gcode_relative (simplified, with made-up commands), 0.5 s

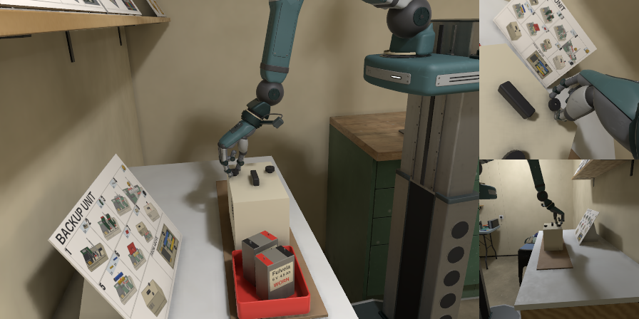R 583 17 185, 1 -2 -100, 100 4 1, 6, tips 0 32 124, 30 62 126, 7 44 71. Camera 785 1007 587, -20 -92 -35, -97 23 -5

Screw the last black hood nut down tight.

G91 G1 X0.0 Y0.0 Z0.0 A0.0 B0.0 C0.0 S0.0
M100 (thumb) 14.8 8.8 -1.9
M100 (index) -8.0 -10.4 -3.6
